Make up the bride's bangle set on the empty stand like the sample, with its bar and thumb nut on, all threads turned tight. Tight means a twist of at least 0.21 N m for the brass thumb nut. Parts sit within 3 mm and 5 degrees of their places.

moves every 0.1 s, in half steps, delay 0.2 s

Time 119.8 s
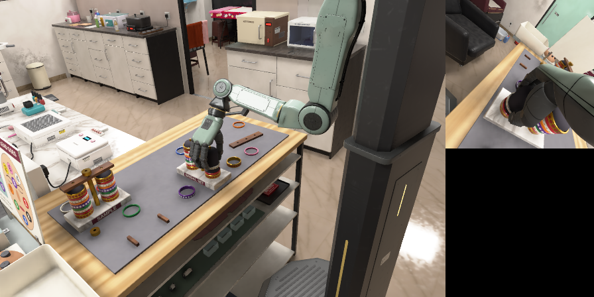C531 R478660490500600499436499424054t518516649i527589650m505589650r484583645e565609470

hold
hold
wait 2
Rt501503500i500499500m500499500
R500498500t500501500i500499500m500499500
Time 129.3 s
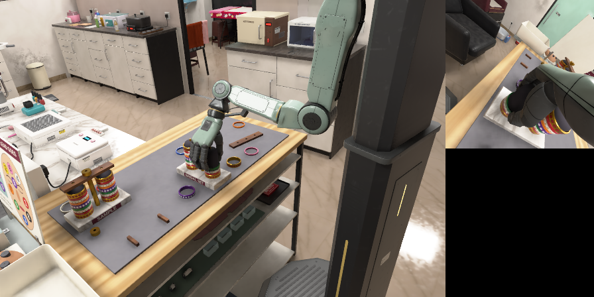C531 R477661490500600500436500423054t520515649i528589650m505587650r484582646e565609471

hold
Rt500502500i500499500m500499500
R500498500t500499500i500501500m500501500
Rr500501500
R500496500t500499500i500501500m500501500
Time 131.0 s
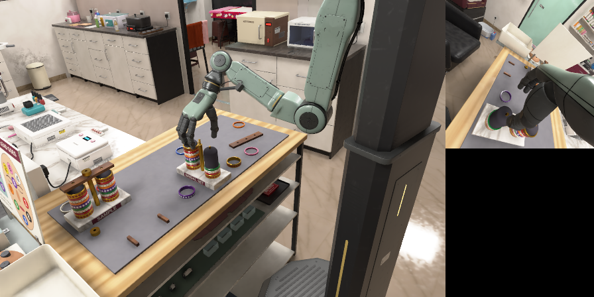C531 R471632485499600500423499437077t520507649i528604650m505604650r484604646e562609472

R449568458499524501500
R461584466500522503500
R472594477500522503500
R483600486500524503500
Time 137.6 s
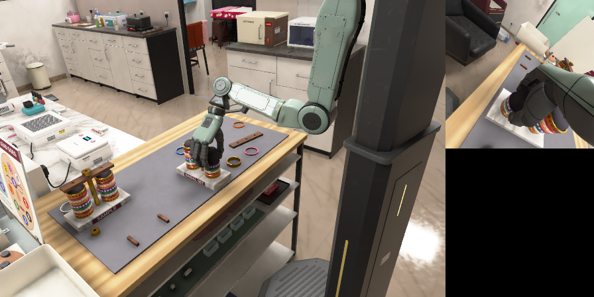C531 R479657490501600499436500423058t519516649i528593650m504593650r484586646e565609471

R502424504500508500500t500494500i500508500m501509500r500515500
R503410508500514500500
R506414525499522499500
R511430546499528499500
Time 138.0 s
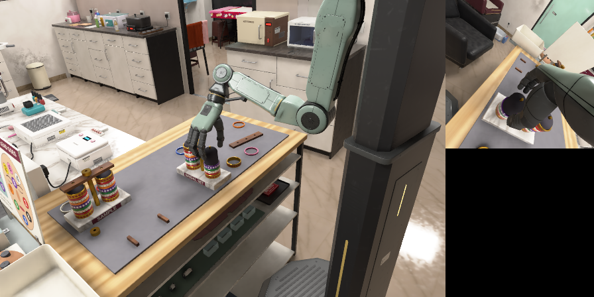C531 R479643491501600499433500426076t519508649i528603650m505603650r484602646e564609471

R518450572500530500500
R522466590500530500500
R525484601500530500500
R527498608501530499500
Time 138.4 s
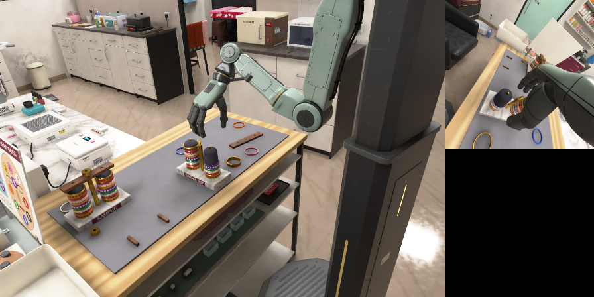C531 R482629503500600499419499442077t519508649i528603650m505604650r484604646e562609474

R527508608501532499500
R526516607501532499500
R527522605501530499500
R527524605503530500500
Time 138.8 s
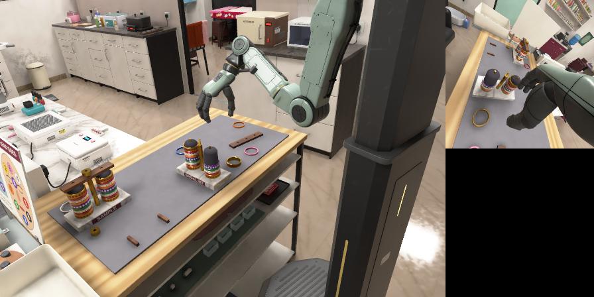C531 R487629526500600498407499462077t519508649i528603650m505604650r484604646e561608480

R527528605503530500500
R525530604503530500500
R525532604503532500500
R525536601501532499500
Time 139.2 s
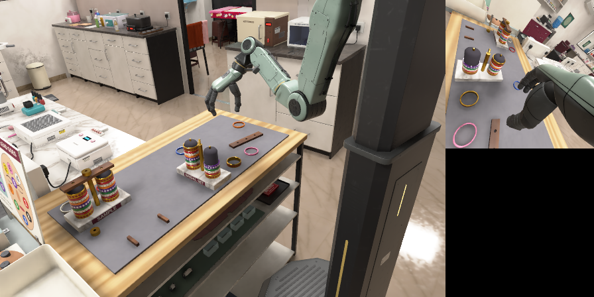C531 R493634549499600498401499484077t519508649i528603650m505604650r484604646e560607487

R525540601503530500500
R524544600504530498500
R524548597504530498500
R524554594503532500500
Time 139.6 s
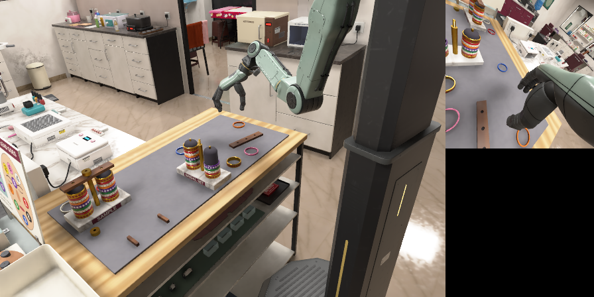C531 R499642571499600498400499508077t519508649i528603650m505604650r484604646e560605496

R521562589503532500500
R519570582503530500500
R516578565503530500500
R513582545504530498500
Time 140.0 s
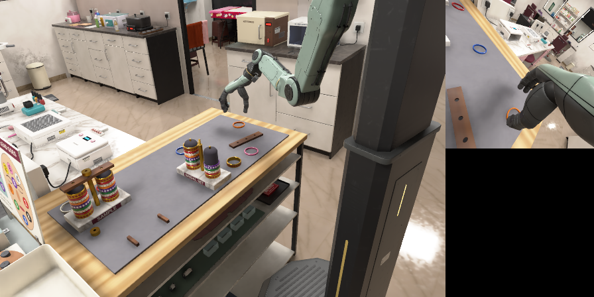C531 R504654592499600499405500531077t519508649i528603650m505604650r484604646e560602505

R506566522504524498500
R502544507503514500500
R500522500503506500500
hold
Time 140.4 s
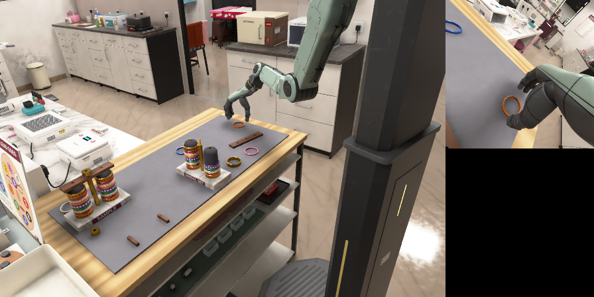C531 R506669600499600499413500549077t519508649i528603650m505604650r484604646e559600509

hold
hold
hold
hold
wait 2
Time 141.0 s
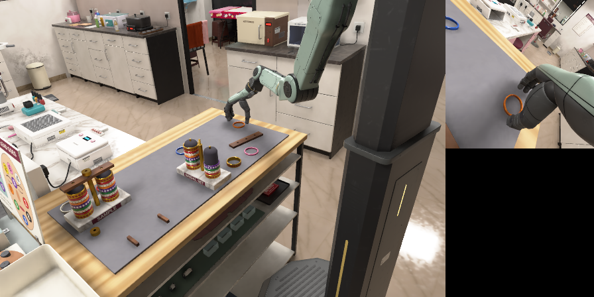C531 R506671600499600500413499550077t519508649i528603650m505604650r484604646e559600508

R501520499t500506500i500496500m500496500r500497500
R500538497t500509500i500493500m500493500r500494500
R500530497t500512500i500490500m500490500r500490500
R500512500t500511500i500489500m500489500r500489500
Rt500511500i500489500m500488500r500489500
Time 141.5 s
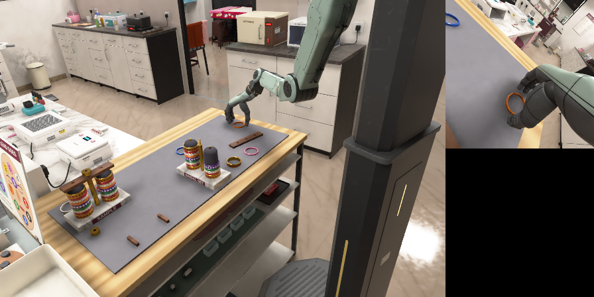C531 R506675600500600500413500550069t519513649i528600650m505601650r484602646e559600509

Rt500511500i500495500m500489500r500495500
R499512501t500511500i500496500m500495500r500496500
R499514501t500501500i500498500m500500499r500496500
Rt500503499r500495500
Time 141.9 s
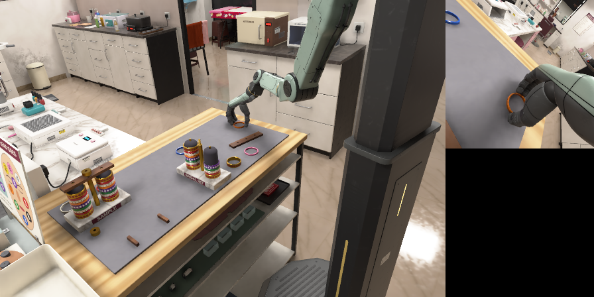C531 R506675600500600500413500550055t520515649i528588650m505590650r484589646e559600509

Rt500505499i500497500m500499500r500496500
R501510499m500498500r500497500
R501506499
R501502499
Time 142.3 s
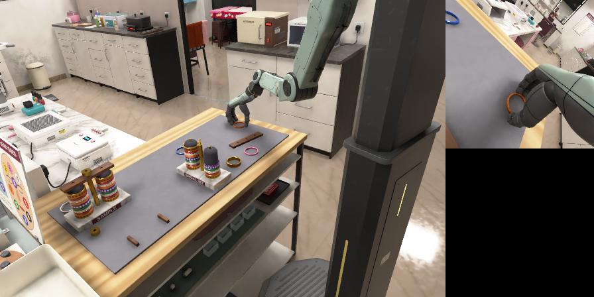C531 R506675600499600500413499550056t520513649i528587650m506590650r484584646e559599509

R501494499t500506500m500498500r500498500
R500474497500494500500
R498452493500486500500
R495434476500476500500
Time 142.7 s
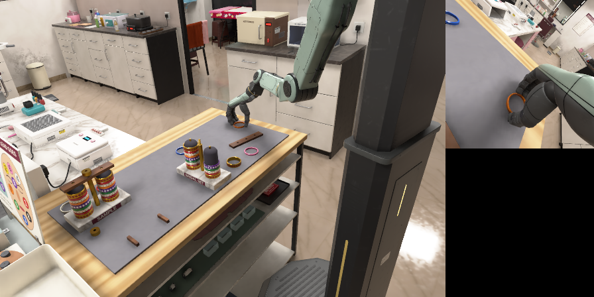C531 R506675600499600500413499550054t520515649i528587650m505589650r484582646e559600509

R487428455499472499500
R483432434499470499500
R479440420500468500500
R478452410499468501500
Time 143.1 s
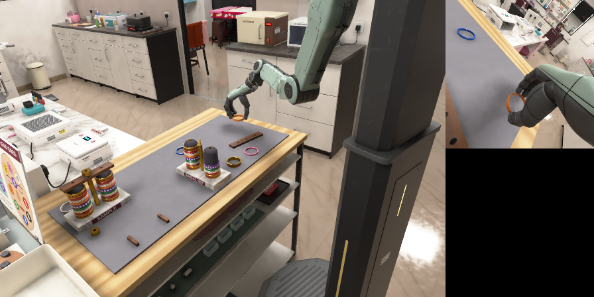C531 R505662595499600501407499536054t520515649i528587650m505589650r484581646e560601506

R475458407497470500500
R475464404497470500500
R475466404497468500500
R475470404499468499500
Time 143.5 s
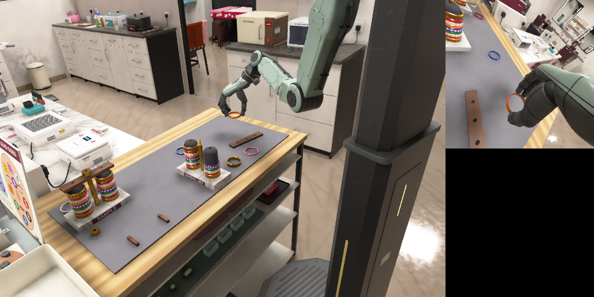C531 R500651576499600501401499513054t520515649i528587650m505589650r484581646e561605497

R475470402499468499500
R475470402497468500500
R475472402497470500500
R475472402497470500500
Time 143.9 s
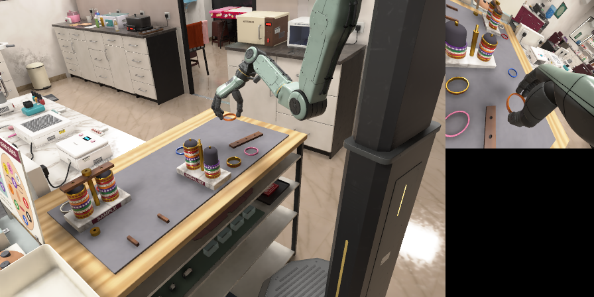C531 R495643555500600501401500490054t520515649i528587650m505589650r484581646e561607488

R475470402497468500500
R475470402497468500500
R475472402497470500500
R475472402497470500500
